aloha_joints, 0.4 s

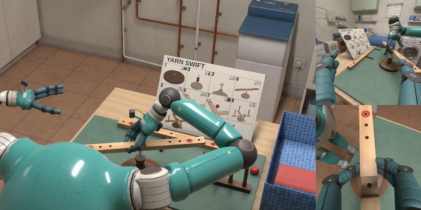R joints 90 62 -48 118 -65 78 -131, 372 -42 153, -25 51 -82, 89 46 2, 27, tips 0 -23 144, 12 22 146, -12 22 146. L joints 28 37 40 120 -68 81 -126, 429 267 231, 43 -90 -7, -90 -43 0, 126, tips 0 75 145, 12 -74 147, -12 -74 147. Torso joints 416. Base. Camera -824 -557 1225, 78 27 -57, 34 -94 2
[0.492, 0.650, 0.691, 2.103, -1.189, 1.416, -2.197, 1.00, 0.000, 0.075, 0.145, 0.012, -0.074, 0.147, -0.012, -0.074, 0.147, 1.569, 1.078, -0.838, 2.066, -1.137, 1.362, -2.293, 0.22, 0.000, -0.023, 0.144, 0.012, 0.022, 0.146, -0.012, 0.022, 0.146, 0.416, 0.000, 0.000, 0.000]

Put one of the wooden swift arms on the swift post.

[0.492, 0.650, 0.692, 2.103, -1.189, 1.416, -2.197, 1.00, 0.000, 0.075, 0.145, 0.012, -0.074, 0.147, -0.012, -0.074, 0.147, 1.555, 1.076, -0.844, 2.071, -1.152, 1.352, -2.297, 0.10, 0.000, 0.009, 0.128, 0.012, -0.004, 0.135, -0.012, -0.004, 0.135, 0.416, 0.000, 0.000, 0.000]
